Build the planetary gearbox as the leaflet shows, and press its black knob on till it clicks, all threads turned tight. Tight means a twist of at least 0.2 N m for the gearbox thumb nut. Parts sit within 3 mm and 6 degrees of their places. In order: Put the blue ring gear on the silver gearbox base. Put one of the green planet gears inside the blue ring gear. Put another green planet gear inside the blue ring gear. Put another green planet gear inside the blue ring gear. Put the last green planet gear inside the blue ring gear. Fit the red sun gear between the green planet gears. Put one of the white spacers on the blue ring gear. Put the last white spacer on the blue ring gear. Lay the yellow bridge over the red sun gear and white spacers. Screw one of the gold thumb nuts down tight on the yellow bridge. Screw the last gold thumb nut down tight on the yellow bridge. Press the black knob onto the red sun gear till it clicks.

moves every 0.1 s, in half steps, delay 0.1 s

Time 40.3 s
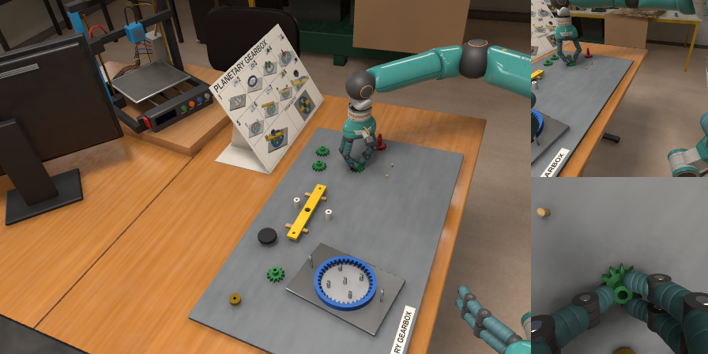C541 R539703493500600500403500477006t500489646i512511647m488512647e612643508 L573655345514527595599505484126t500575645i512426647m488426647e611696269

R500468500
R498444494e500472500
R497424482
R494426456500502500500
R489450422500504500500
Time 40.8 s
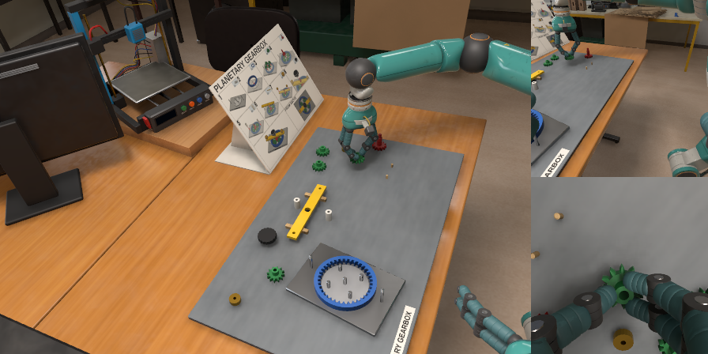C541 R539689490500600500403500477005t500489645i512511647m488512646e610637507 L573655345514527595599505484126t500575645i512426647m488426647e611695269

R485476398499508498500
R484492388499508498500
R484498388500508500500
R485500390500508500500e449508456
R484500388500506500500e450506451
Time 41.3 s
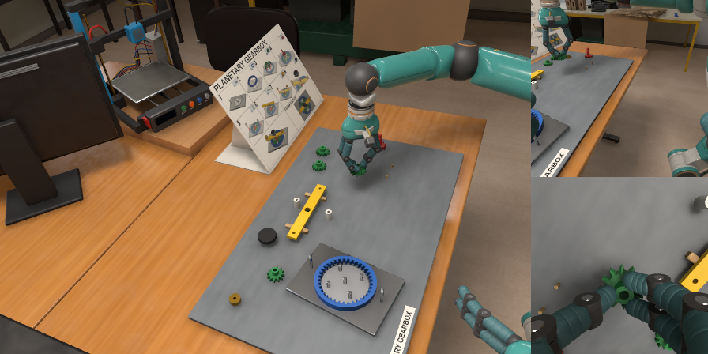C541 R535685463500600500401500484005t500489645i512511647m488512646e597640497 L573655345514527595599505484126t500575645i512426647m488426647e611695269

R484500388500506500500e445508442
R484500388498508501500e448508439
R486502388498508501500
R486500388500506500500
R484500388500506500500
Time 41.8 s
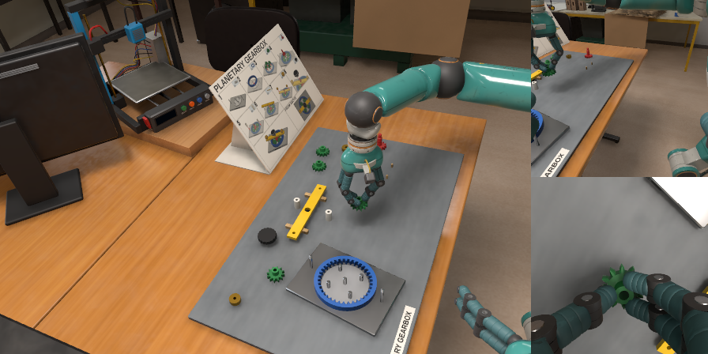C541 R531685432500600500400500490005t500489645i512511647m488512646e583642480 L573655345514527595599505484126t500575645i512426647m488426647e611695269

R485500390498508501500
R485500390498508501500
R487508396500508500500
R487520406500506500500
R491530434
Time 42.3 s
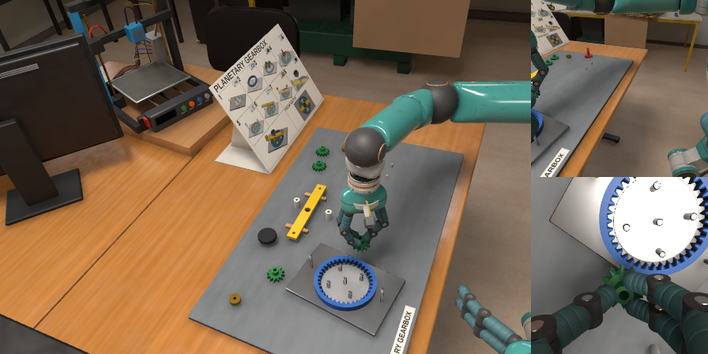C541 R527686404500600500400500497005t500489645i512511647m488512646e574643457 L573655344514527595599505484126t500575645i512426647m488426647e611695269

R496534468e496510476
R499528490
hold
R500504500
hold
